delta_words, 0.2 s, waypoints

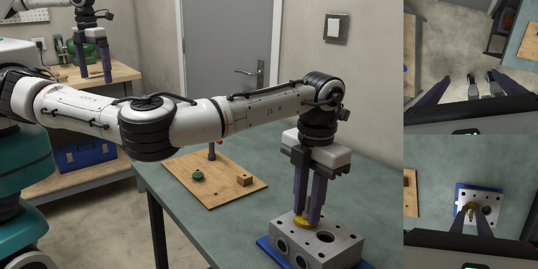R 202 434 555, 0 100 0, 51 0 -86, 29. L -379 281 1136, 0 100 0, 78 0 -62, 128. Camera 535, -1 41 91, 100 3 0

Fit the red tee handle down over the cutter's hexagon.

R left 1 up 64 away 3 ccw 1 open 9 L right 0 tipaway 0
